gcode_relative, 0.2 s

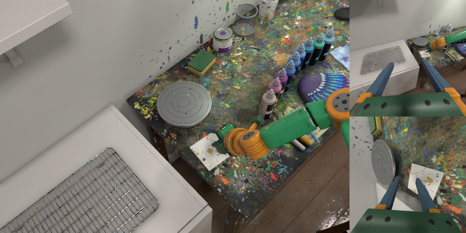R 361 -486 55, 43 -49 -76, -51 55 -66, 45. L 353 -65 329, 40 -78 -48, -88 -47 3, 80. Camera 368 -42 868, 11 -53 -84, -99 -7 -9

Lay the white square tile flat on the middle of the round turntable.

T1 G91 G1 X2.5 Y1.8 Z-13.6
